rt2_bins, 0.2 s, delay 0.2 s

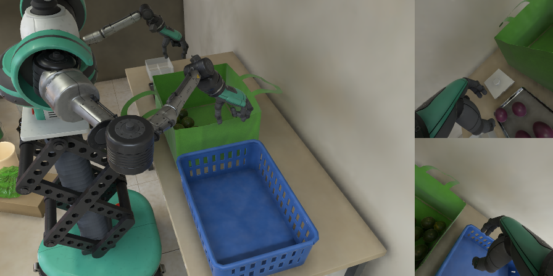R 487 -222 272, -1 -1 -100, 100 -1 -1, 58, tips 15 10 125, 24 83 125, 6 83 126, -10 41 66, -21 39 60. L 455 397 167, -2 0 -100, -99 14 2, 57, tips 15 -11 124, 24 -82 126, 6 -83 125, -10 -41 66, -21 -40 59. Base. Camera 146 -1065 990, 22 72 -66, 95 -30 0

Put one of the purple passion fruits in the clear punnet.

0 128 128 128 128 128 128 101 128 128 128 128 128 128 128 128 128 128 128 128 128 128 128 131 134 104 128 127 123 104 128 128 128 128 128 128 128 128 128 128 128 128 128 128 128 128 128 128
